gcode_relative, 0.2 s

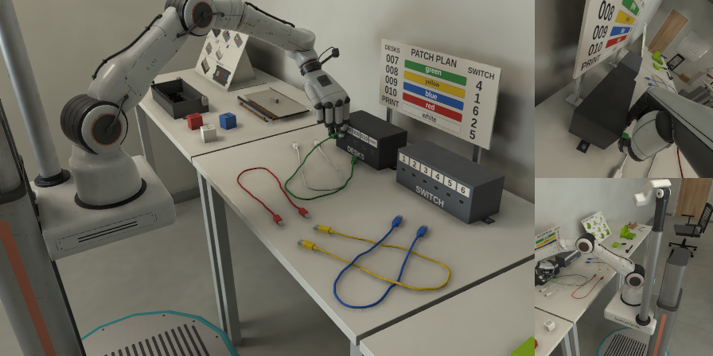R 756 62 63, 9 -3 -100, -2 -100 3, 4, tips 10 48 176, 23 82 178, 9 64 89, -14 62 79, -32 59 72. Base. Camera -31 -1128 663, 36 81 -47, 89 -44 -7

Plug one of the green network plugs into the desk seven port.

G91 G1 X0.0 Y0.0 Z0.0 A0.0 B0.0 C0.0 S9.9
M100 (thumb) 5.8 -3.8 0.5
M100 (index) -1.1 5.5 -0.5
M100 (middle) 0.1 -1.9 4.6
M100 (ring) -0.1 -2.2 4.7
M100 (little) 0.3 -2.0 3.7
